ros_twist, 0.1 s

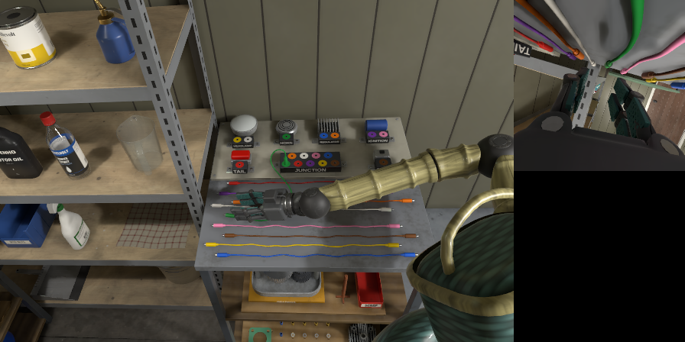R 697 276 874, 40 87 -30, -91 41 -1, 45. Base. Camera -71 274 1845, 68 -5 -73, -17 -98 -9

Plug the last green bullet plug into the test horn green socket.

twist: {linear: {x: -0.006, y: 0.018, z: -0.010}, angular: {x: 0.01, y: 0.00, z: 0.09}}
gripper: {position: 0.021}
cmd_vel: {linear: {x: 0.000, y: 0.000}, angular: {z: 0.00}}
